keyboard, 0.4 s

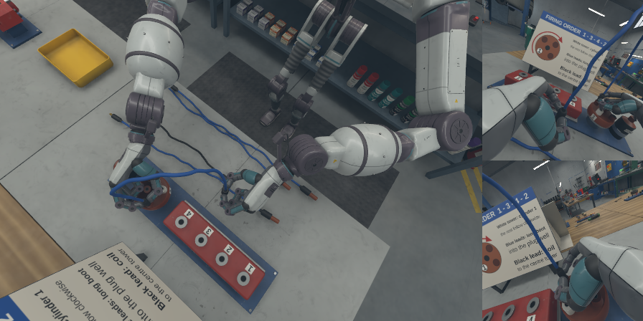R -208 614 85, 43 57 -70, -86 1 -51, 2, tips 26 42 133, 29 73 136, 9 56 78. L -2 614 124, -80 58 16, 19 0 98, 5, tips 25 -41 133, 26 -77 135, 9 -56 78. Base. Camera 719, 8 94 33, 100 -8 0

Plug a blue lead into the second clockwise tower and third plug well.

R> r3 x2 thumb -2 -5 4 index -1 4 3 L> x5
